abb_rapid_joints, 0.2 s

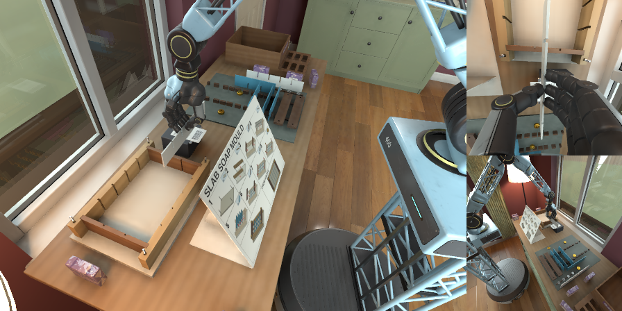R joints 14 40 3 100 -4 33 4, 756 -152 175, 11 -3 -99, 97 -24 11, 0, tips 0 -12 175, 30 9 177, 0 9 178, -30 9 177. Torso joints 603. Base. Camera 549 500 726, 4 -70 -72, -99 -12 6
MoveAbsJ [14.3,40.1,2.7,100.2,-3.5,33.4,4.3], vmax, fine, tool0;
g_MoveTo 0.0;
Set_thumb [0.0,-11.7,175.0];
Set_index [30.3,9.1,177.3];
Set_middle [0.0,9.2,177.8];
Set_ring [-30.3,9.3,177.3];
Set_torso [602.9];
Set_base [0.0,0.0,0.0];

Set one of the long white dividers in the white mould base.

MoveAbsJ [9.0,39.8,1.8,100.2,-3.4,33.7,9.1], vmax, fine, tool0;
Set_thumb [0.0,13.4,161.0];
Set_index [30.3,-3.1,171.4];
Set_middle [0.0,-5.6,171.7];
Set_ring [-30.3,-4.4,171.4];
